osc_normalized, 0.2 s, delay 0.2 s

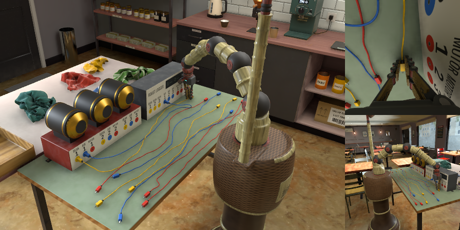R 702 -413 22, 2 -18 -98, 99 -12 4, 13. Base. Camera -507 1333 1135, 53 -68 -51, -78 -62 1

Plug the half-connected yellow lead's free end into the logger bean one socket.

[-0.014, 0.095, 0.181, -0.002, -0.005, 0.163, 0.99, 0.000, 0.000, 0.000]
